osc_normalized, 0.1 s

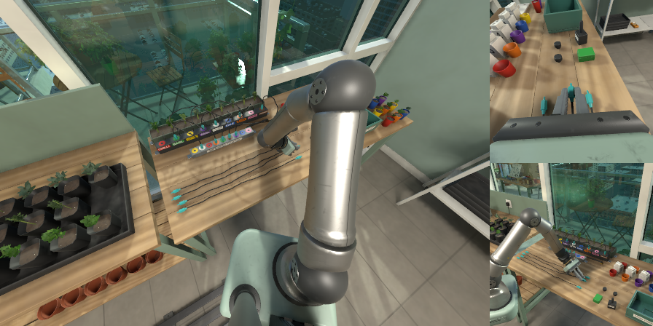R 554 24 54, 46 -64 -61, -81 -58 0, 13. Base. Head 11 56. Camera 3 165 667, 55 11 -83, 20 -98 0

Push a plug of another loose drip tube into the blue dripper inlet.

[0.022, 0.023, 0.163, 0.102, 0.058, -0.120, 1.00, 0.000, 0.000, 0.000, 0.000, 0.000]
